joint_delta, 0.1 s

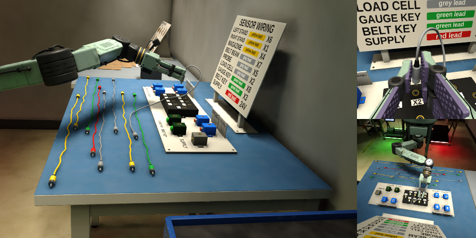R joints 36 107 -85 101 -143 77 84, 930 102 135, 93 -15 -32, -16 -99 -1, 11. Torso joints 518. Base. Camera 655 -1184 397, 21 92 -32, 98 -19 9

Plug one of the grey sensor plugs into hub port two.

R541466452537378395545489
